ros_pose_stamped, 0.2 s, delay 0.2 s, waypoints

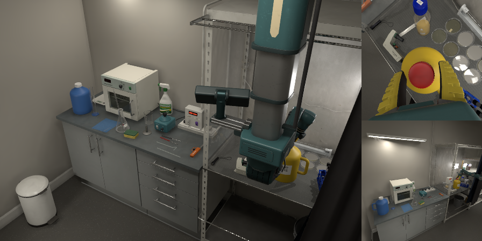R 41 -622 244, 35 -14 -93, -38 -93 0, 74. Base. Camera -304 1066 1369, 47 -72 -51, -84 -54 -1
pose: {position: {x: 0.0410, y: -0.6223, z: 0.2438}, orientation: {x: 0.963, y: -0.189, z: 0.189, w: 0.036}}
gripper: {position: 0.0744}
base: {forward: 0.0000, left: 0.0000, turn_left: 0.000}

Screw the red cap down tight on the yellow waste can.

pose: {position: {x: 0.0420, y: -0.6212, z: 0.2440}, orientation: {x: 0.977, y: -0.088, z: 0.193, w: 0.015}}
gripper: {position: 0.0338}
base: {forward: -0.0002, left: -0.0001, turn_left: 0.000}
